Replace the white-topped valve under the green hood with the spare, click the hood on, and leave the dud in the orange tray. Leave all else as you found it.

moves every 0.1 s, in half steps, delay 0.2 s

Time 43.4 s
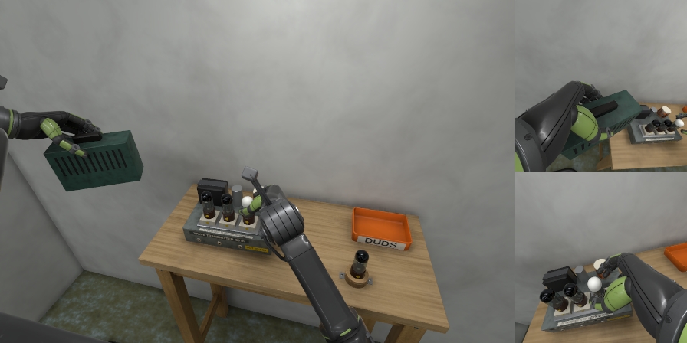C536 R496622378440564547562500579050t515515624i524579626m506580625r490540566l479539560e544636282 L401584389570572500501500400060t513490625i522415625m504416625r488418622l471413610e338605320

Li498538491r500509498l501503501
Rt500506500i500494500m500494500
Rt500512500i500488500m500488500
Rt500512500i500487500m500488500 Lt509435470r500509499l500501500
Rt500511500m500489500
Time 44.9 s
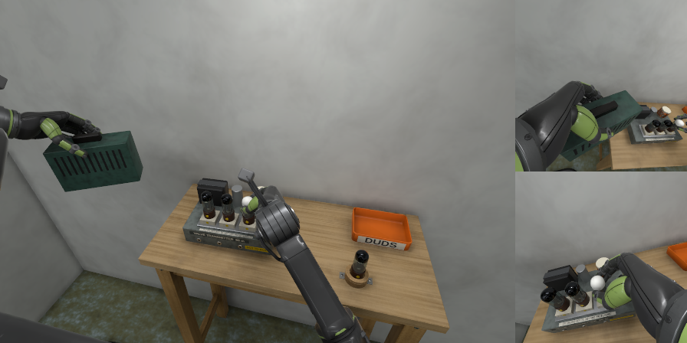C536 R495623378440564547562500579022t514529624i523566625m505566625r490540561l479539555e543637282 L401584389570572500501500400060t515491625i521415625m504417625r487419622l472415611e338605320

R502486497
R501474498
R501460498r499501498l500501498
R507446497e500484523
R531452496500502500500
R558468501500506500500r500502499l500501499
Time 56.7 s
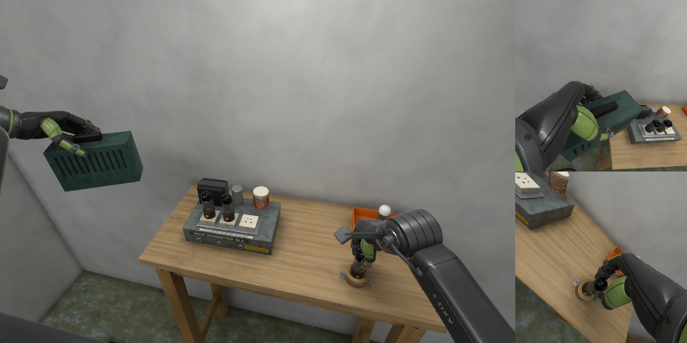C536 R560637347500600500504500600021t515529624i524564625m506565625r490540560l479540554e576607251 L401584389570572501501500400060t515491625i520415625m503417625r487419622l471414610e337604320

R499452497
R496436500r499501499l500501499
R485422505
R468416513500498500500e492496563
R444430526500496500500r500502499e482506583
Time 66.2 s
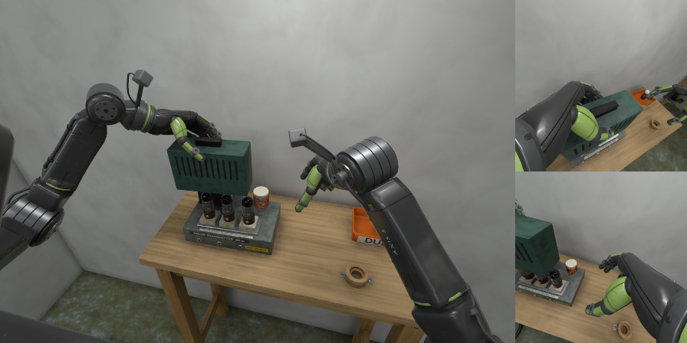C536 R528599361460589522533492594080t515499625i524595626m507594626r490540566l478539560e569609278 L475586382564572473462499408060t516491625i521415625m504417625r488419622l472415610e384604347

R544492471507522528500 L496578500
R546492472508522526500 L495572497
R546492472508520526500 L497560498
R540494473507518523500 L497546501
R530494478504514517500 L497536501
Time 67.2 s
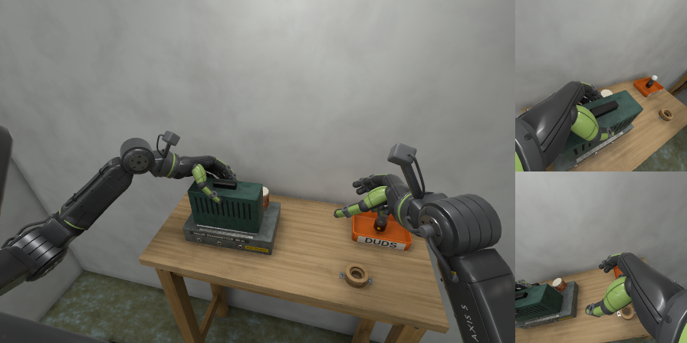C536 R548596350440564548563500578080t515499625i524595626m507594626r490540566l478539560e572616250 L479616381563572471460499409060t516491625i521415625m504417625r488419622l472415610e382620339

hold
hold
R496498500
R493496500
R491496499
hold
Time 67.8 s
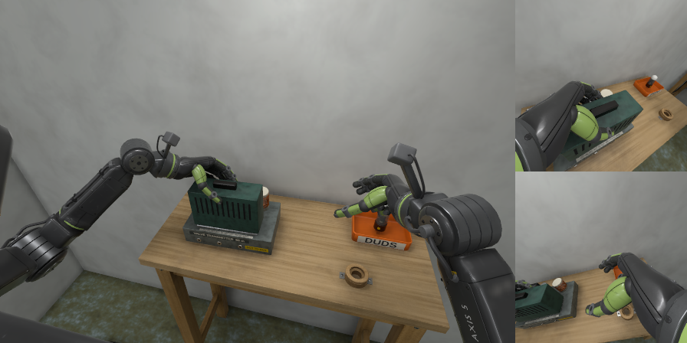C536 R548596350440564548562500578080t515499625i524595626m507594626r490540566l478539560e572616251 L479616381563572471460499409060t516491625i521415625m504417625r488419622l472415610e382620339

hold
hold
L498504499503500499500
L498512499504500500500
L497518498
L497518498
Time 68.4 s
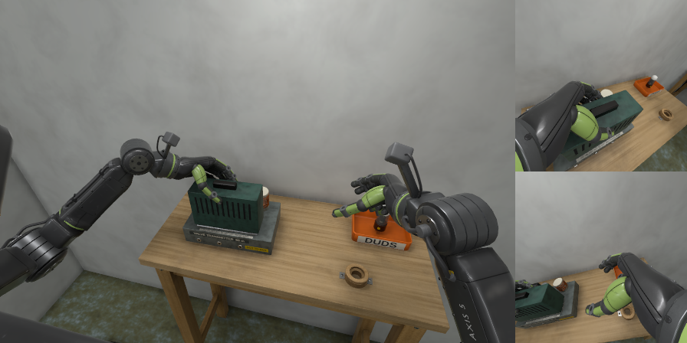C536 R548595350440564548562500578080t515499625i524595626m507594626r490540566l478539560e572616251 L480616381564572471460499409060t516491625i521415625m504417625r488419622l472415610e382621339

L498524496
L498532499
L498542499
L499550497498498503500
R501500503 L499550497
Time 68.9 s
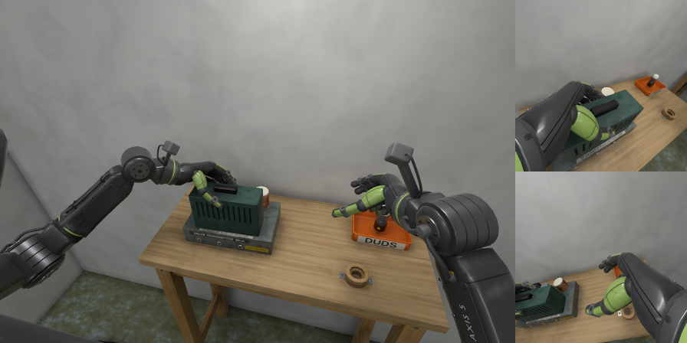C536 R547595350440564548562500578080t515499625i524595626m507594626r490540566l478539560e572616251 L479620381564572473459502409060t519490624i522414625m505417625r488419622l472415610e381623337

L501544498t502436470i497540490m499520495r500509499
L501530498
L501514498
L501500498
L500488500
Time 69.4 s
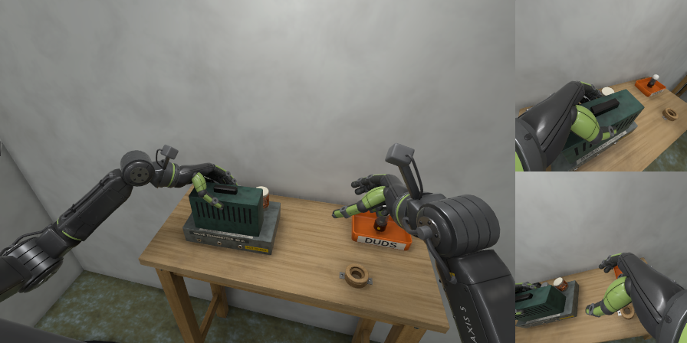C536 R547595349440564548562500578080t515499625i524595626m507594626r490540566l478539560e572616251 L479621381565571474459504409059t522490624i522414625m505417625r488420622l473415610e381624336

L498488499
hold
hold
Lt502463492i500521498m501511498r501505499
Lt501500500i500501500m500501500r500501500
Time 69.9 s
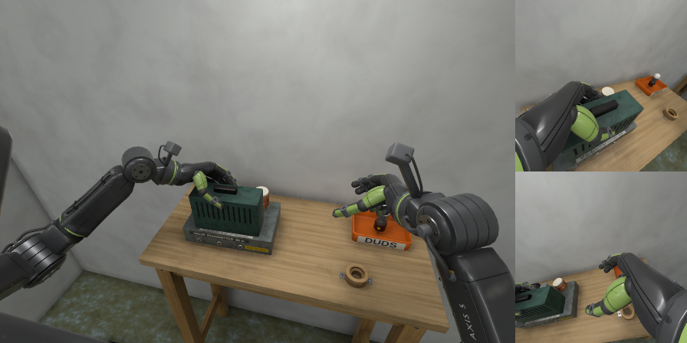C536 R548596350440564548562500578080t515499625i524595626m507594626r490540566l478539560e572616251 L480620381564572474460502408060t518490624i521415625m503417625r487420622l472415610e382623337

Lt500502500i500498500m500498500r500498500l501501500
Lt500503499i500496500m500496500r500496500l500496499
Lt500511499i500490500m500490500r500489500l499489497
Lt499512499i500488500m500488500r501489500l499488496
Lt498505500i500495500m501495500r501493500l500494498
Lt498498501i500503500m501501500l500501500
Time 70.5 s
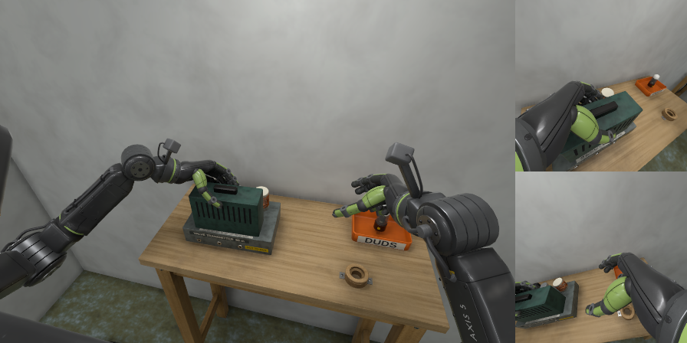C536 R548595350440564548562500578080t515499625i524595626m507594626r490540566l478539560e572616251 L479619381564572473460501408072t518497623i521409625m503411625r486414622l472410609e382622337

L499492497t498503501i500498500m500495500r500492500l500496498
L499474497m500494500
L497456498
L495446497
L485442493500496500500
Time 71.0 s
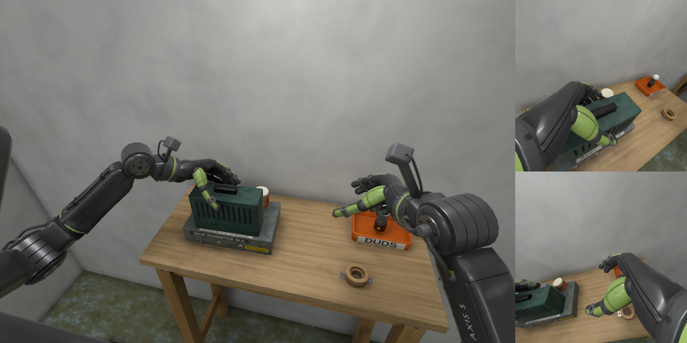C536 R548596350440564548562500578080t515499625i524595626m507594626r490540566l478539560e572616251 L480617381564572473460501408090t515506624i521401625m504401625r487401622l472401605e382621338

L469442490499488497500
L447452484499480497500
L428464477499472497500
L418474473499468494500
L418478473499468494500
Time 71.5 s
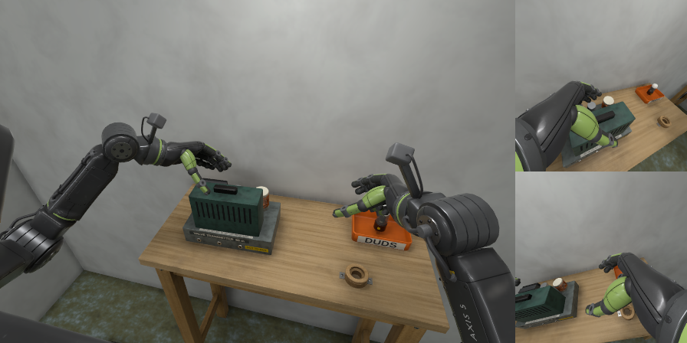C536 R548596350440564548562500578080t515499625i524595626m507594626r490540566l478539560e572616251 L474603380566572478468501405092t515507624i521400625m504400625r487399622l472400605e379616341

L418478473498468496500
L418476473498466496500
L421478472499468497500e444490477
L425480473499472497500
L438482478498476496500
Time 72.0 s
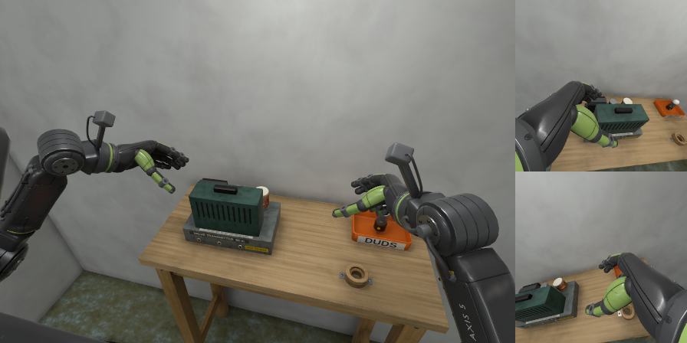C536 R548596350440564548562500578080t515499625i524595626m507594626r490540566l478539560e572616251 L452596374573569500500501400092t515507624i521400625m504400625r487399622l472400605e363617334

L456488484499482497500
L475492491500490500500
hold
L498498499500500500500
hold
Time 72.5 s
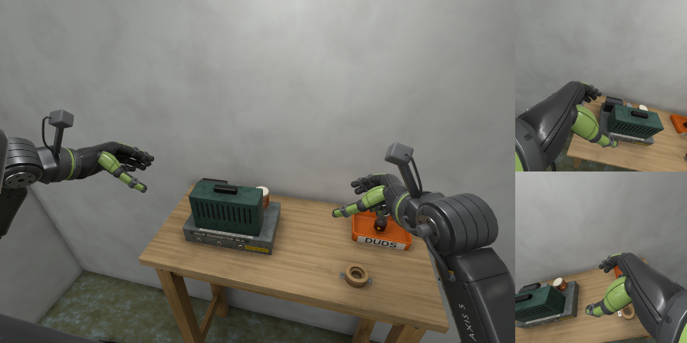C536 R548595350440564548562500578080t515499625i524595626m507594626r490540566l478539560e572616251 L438592370573567515520500402092t515507624i521400625m504400625r487399622l472400605e354614330

hold
hold
hold
hold
hold
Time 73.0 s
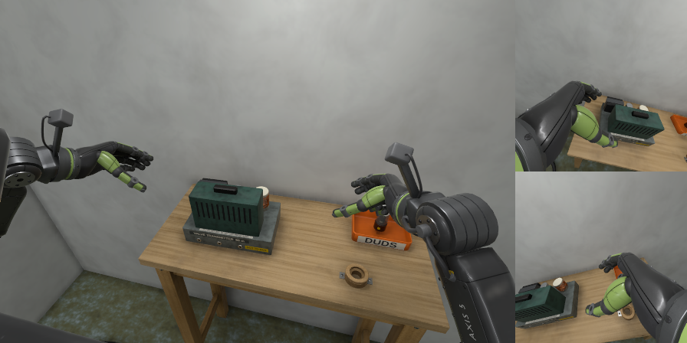C536 R548596350440564548562500578080t515499625i524595626m507594626r490540566l478539560e572616251 L438592370573567515520500402092t515507624i521400625m504400625r487399622l472400605e354614330

hold
hold
hold
hold
hold
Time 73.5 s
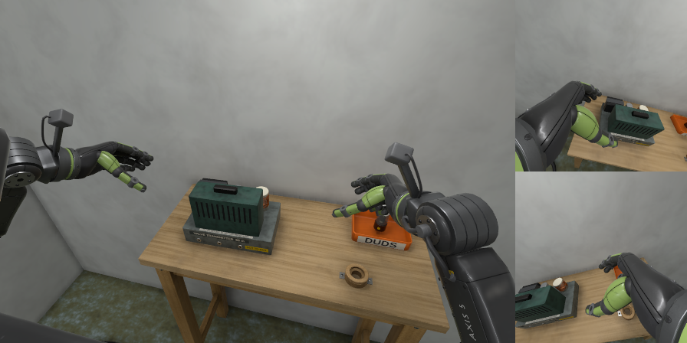C536 R548596350440564548562500578080t515499625i524595626m507594626r490540566l478539560e572616251 L438592370573567515520500402092t515507624i521400625m504400625r487399622l472400605e354614330

done
